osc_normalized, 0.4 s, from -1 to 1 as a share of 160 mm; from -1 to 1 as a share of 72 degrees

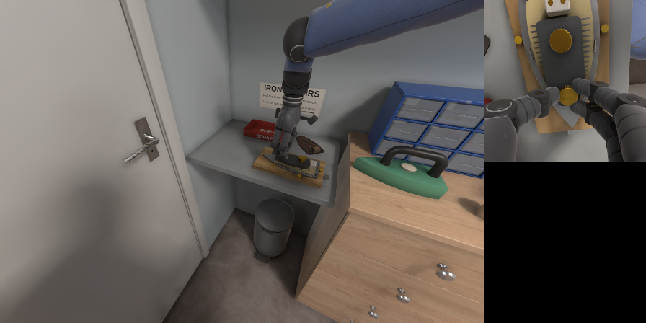R 704 27 927, 0 0 -100, -94 34 0, 13, tips 0 -18 176, 15 18 177, -15 17 177. Base. Camera 139 22 1301, 75 23 -62, 28 -96 0

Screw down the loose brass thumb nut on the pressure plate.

[-0.012, -0.016, 0.000, -0.002, -0.003, -0.589, 1.00, 0.000, 0.000, 0.000, 0.000, 0.000, 0.000, 0.000, 0.000, 0.000, 0.000, 0.000, 0.000]
